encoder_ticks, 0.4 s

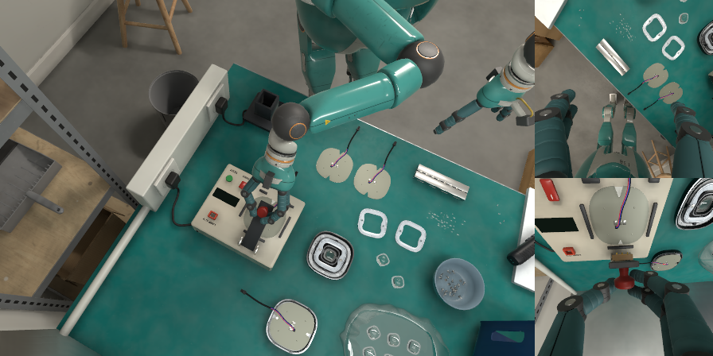R joints 125 3 106 110 114 66 42, 544 -513 178, 45 -37 -81, 68 73 4, 13, tips 0 -16 146, 12 16 147, -12 12 145. L joints 129 35 -68 77 -76 104 -17, 507 -23 286, 0 0 -100, 0 -100 0, 126, tips 0 75 145, 12 -74 147, -12 -74 147. Torso joints 392. Camera 752 -604 990, -33 15 -93, 31 95 4
3466,2080,3256,3299,3342,2801,2522,13,0,-16,146,12,16,147,-12,12,145,3511,2449,1275,2921,1178,3228,1851,126,0,75,145,12,-74,147,-12,-74,147,392

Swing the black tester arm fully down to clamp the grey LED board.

3397,1935,3304,3461,3567,2744,2415,13,0,-15,145,12,15,146,-12,14,146,3509,2450,1275,2924,1178,3225,1852,126,0,75,145,12,-74,147,-12,-74,147,393
